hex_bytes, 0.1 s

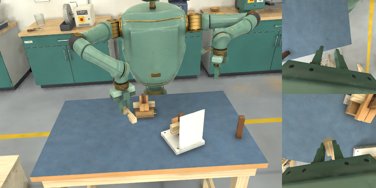R -119 651 958, 0 100 -1, 87 0 49, 23. L 378 605 1179, 1 100 0, 47 0 88, 34. Base. Camera 785, -3 51 86, 100 6 0

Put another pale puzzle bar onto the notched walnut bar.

8A48CB7698087FEA40FFF800800800800800800B0E800800800
